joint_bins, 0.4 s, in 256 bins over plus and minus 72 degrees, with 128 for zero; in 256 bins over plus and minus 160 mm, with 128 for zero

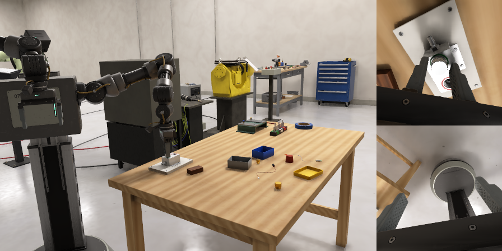R joints 140 -12 -116 87 -54 50 -166, 452 70 316, 0 0 -100, 0 -100 0, 110. L joints 15 110 -42 127 -58 1 25, 254 564 75, 0 0 -100, -100 3 0, 35. Torso joints 683. Base. Camera 1674 270 553, -94 27 -23, 28 96 -4

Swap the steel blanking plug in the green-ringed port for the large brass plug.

128 128 128 128 128 128 128 255 126 129 129 128 129 128 44 80 128 128 128 128
